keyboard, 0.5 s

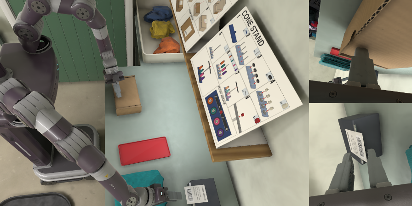R 158 963 180, 86 50 10, -49 87 -6, 26. L -121 995 698, 28 71 -65, 89 7 46, 0. Base. Camera 1075, 6 83 55, 100 -7 0

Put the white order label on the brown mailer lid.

R> d34 f26 w10 L> d14 r30 w5 k3 q11 j13
